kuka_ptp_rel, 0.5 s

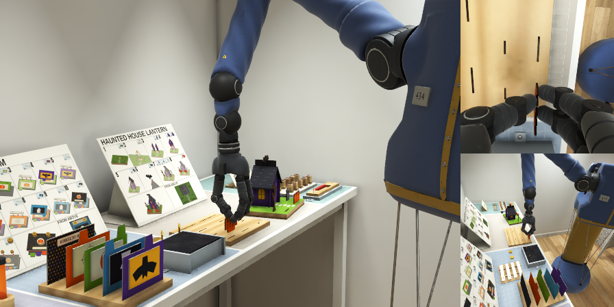R joints -16 124 -32 133 -32 0 0, 364 -584 63, -4 5 -100, -59 81 6, 0, tips 0 -11 176, 15 9 178, -15 10 178. Torso joints 715. Base. Camera 1143 1126 551, -41 -90 -17, -91 41 0

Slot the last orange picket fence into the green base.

PTP_REL {A1 15.20, A2 10.22, A3 -18.92, A4 5.96, A5 7.31, A6 -1.98, A7 -10.50}
SET_torso({t1 -0.9})
